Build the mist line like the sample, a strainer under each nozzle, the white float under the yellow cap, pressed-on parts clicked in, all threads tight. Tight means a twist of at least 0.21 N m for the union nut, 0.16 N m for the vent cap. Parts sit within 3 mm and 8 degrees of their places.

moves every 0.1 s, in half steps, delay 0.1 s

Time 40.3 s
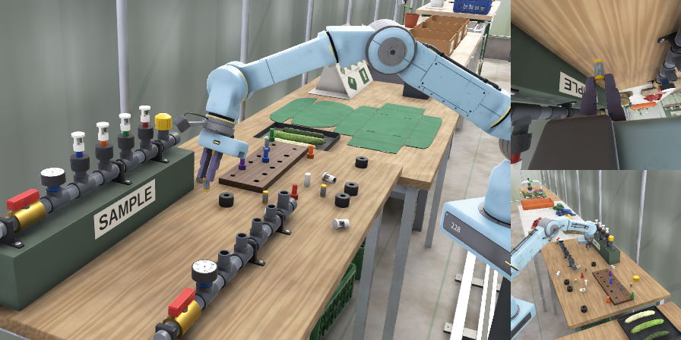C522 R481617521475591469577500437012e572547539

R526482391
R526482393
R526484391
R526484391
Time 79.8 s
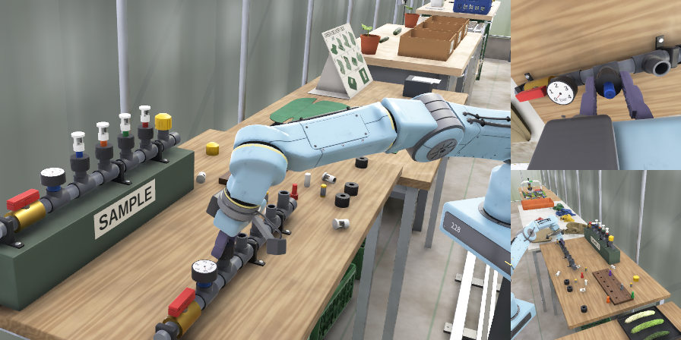C522 R490625462470594517547500588032e580574487

hold
hold
hold
hold
R500500498500488500500
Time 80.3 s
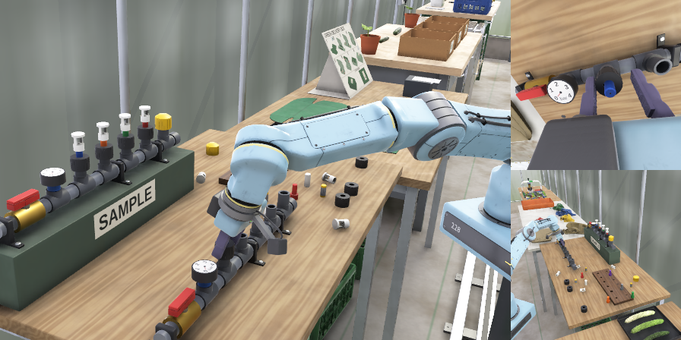C522 R490625462470594516547500588046e580573487

R500500492500464500500
R506500488500442500500
R512498492500426500500
R514498495500418500500
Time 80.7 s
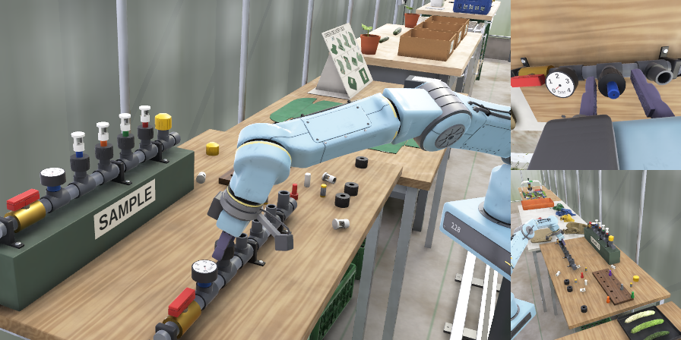C522 R490625460467594508524500597046e582566487

R516498499500416500500
R516500501500414500500
R516498503500414502500
R514500507500416500500
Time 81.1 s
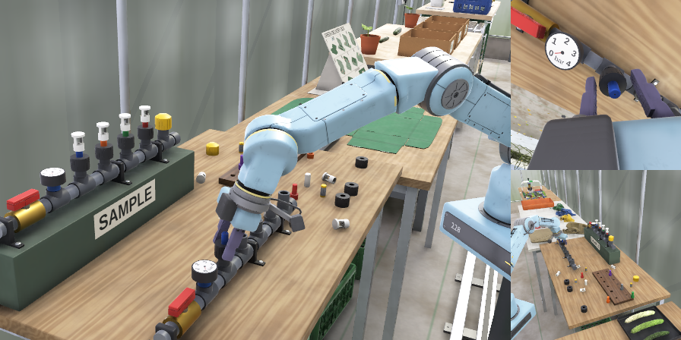C522 R494625460469594487461500592046e582554497

R514500509500414500500
R510500512498414500500
R509500514498414500500
R507500514500414500500
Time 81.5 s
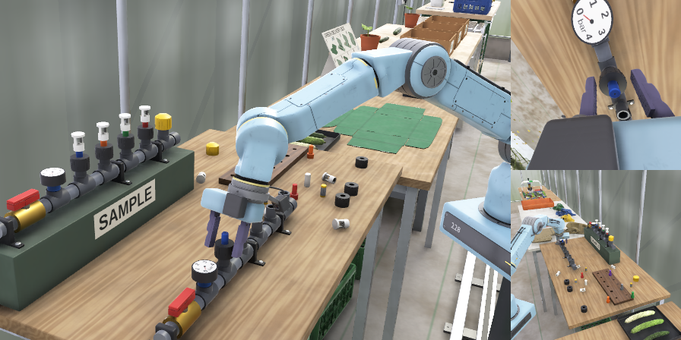C522 R497625461483594470413500549046e576552510

R505500514500416500500
R503500514500422500500
R499502514500430500500
R498502508500448500500
